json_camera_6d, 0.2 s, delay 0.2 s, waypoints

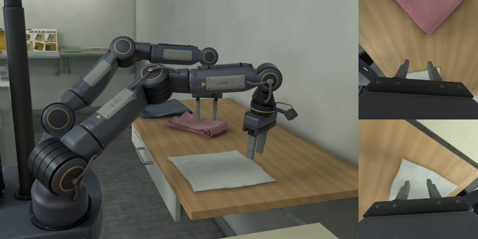R 221 94 1074, -8 93 35, -64 22 -73, 45. L 102 -9 1395, -2 99 11, 100 2 -1, 48. Base. Camera 1354, 3 -96 -28
{"right": {"position": [0.221, 0.094, 1.074], "rotation": [0.760, 0.290, -0.581, -0.644, 0.221, -0.732], "gripper": 0.045}, "left": {"position": [0.102, -0.009, 1.395], "rotation": [0.017, -0.107, 0.994, 1.000, 0.025, -0.014], "gripper": 0.048}, "base": [0.000, 0.000, 0.000]}

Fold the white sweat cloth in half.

{"right": {"position": [0.253, 0.114, 1.107], "rotation": [0.444, 0.498, -0.745, -0.881, 0.091, -0.464], "gripper": 0.045}, "left": {"position": [0.169, 0.037, 1.336], "rotation": [-0.200, -0.001, 0.980, 0.980, 0.002, 0.200], "gripper": 0.045}, "base": [0.000, 0.000, -0.001]}
